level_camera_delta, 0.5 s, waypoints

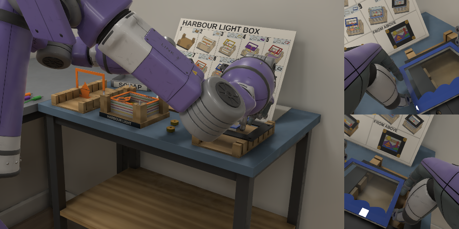R 214 448 1198, -20 97 15, 56 -1 83, 18, tips 15 24 124, 15 70 125, 6 43 74, -10 40 66. L 97 448 1281, 22 97 -13, -60 3 -80, 17, tips 14 -25 124, 14 -70 125, 6 -43 73, -10 -40 65. Base. Camera 503, 1 34 94, 100 -2 0

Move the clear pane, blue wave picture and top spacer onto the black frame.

R504489496500500500504t503498500i500504501m500500500r500500500 L495488502500501499503t501502500i501498500m500500501r500500500 B500500500
